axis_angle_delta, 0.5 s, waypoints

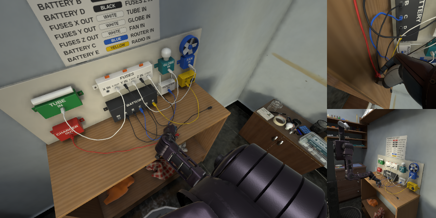R 385 -332 812, -15 -63 -77, 97 -23 0, 2, tips 13 27 105, 14 48 106, 5 37 60, -8 34 54, -18 33 48. Base. Head -37 50. Camera 111 -48 1499, 51 -38 -77, -60 -80 0

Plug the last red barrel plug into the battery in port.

position: 0.9 2.3 6.1; rotation: 0.01 -0.01 1.00 12.7; gripper: 0.0; thumb: 0.1 0.7 -0.2; index: 0.1 -0.6 -0.2; middle: 0.0 0.0 -0.4; ring: 0.0 0.1 -0.4; little: 0.0 0.1 -0.2
